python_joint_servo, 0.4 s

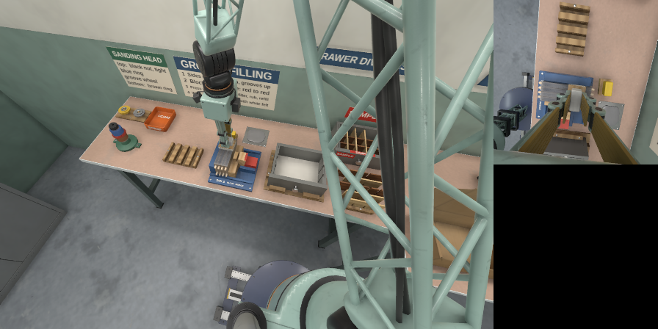R joints -41 35 120 -1 25 132, 521 423 134, 1 0 -100, 100 0 1, 24. Torso joints 146. Camera 44 226 761, 52 12 -85, 23 -97 0
arm.servo_j([-0.714, 0.614, 2.096, -0.015, 0.431, 2.303])
arm.gripper.move(0.024)
torso.move(0.146)

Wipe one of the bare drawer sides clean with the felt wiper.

arm.servo_j([-0.689, 0.639, 2.043, -0.016, 0.474, 2.277])
arm.gripper.move(0.012)
